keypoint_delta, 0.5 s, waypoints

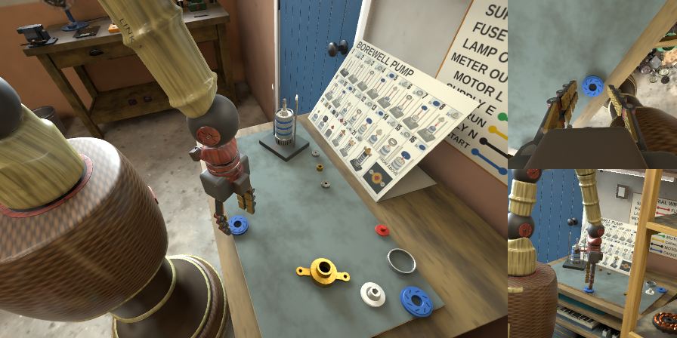R -80 496 323, 0 100 0, -58 1 -81, 65. Base. Camera 555, -5 72 69, 100 8 0

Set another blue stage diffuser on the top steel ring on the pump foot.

R499524500501501500502501500 B500500500
